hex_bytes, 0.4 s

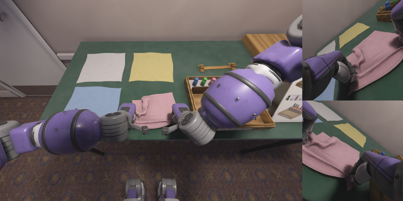R 107 499 208, 0 100 0, 0 0 100, 0, tips 14 38 125, 21 50 125, 4 50 125, -13 47 122. L -83 499 210, 0 100 0, 1 0 -100, 0, tips 15 -37 125, 22 -49 125, 4 -50 125, -13 -47 122. Base. Head 0 58. Camera 1295, 0 85 53, 100 0 0

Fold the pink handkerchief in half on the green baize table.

80A7B68058008008007FB7D75378A781AA508627F699F8347FD9938038098418008008008007987D3AD48AC81858C8637FD6318387F4676802800800800800800
